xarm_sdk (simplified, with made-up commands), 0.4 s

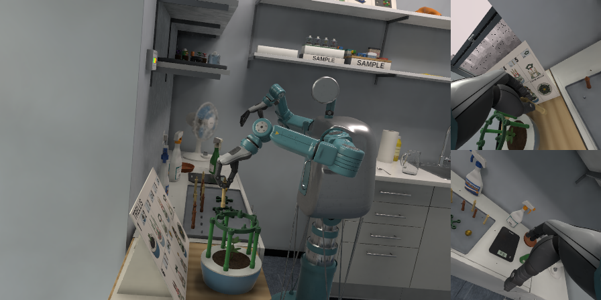R 411 -290 347, 0 0 -100, 100 0 0, 96, tips 15 -12 123, 21 106 124, 4 106 125. L 478 507 241, 1 -1 -100, -89 -45 0, 3, tips 16 -38 125, 21 -58 125, 4 -54 123. Base. Camera 417 1711 607, 6 -98 -20, -99 -9 12
right.set_servo_cartesian([410.6, -290.4, 347.0, 180.0, 0.0, 90.0])
right.set_gripper_position(850)
right.move_thumb(15.0, -12.0, 123.1)
right.move_index(21.2, 105.6, 124.3)
right.move_middle(4.0, 106.3, 125.3)
left.set_servo_cartesian([478.1, 507.0, 241.3, -179.7, -1.0, -63.4])
left.set_gripper_position(27)
left.move_thumb(15.6, -38.1, 124.8)
left.move_index(21.3, -57.9, 125.3)
left.move_middle(4.4, -54.4, 123.4)
base.move(0.0, 0.0, 0.0)

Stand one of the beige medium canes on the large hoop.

left.set_servo_cartesian([443.5, 582.8, 291.1, -180.9, -1.2, -56.1])
left.set_gripper_position(0)
left.move_thumb(14.4, -47.9, 121.7)
left.move_index(21.6, -55.0, 124.5)
left.move_middle(4.7, -48.5, 120.5)
base.move(0.0, -0.1, 0.0)
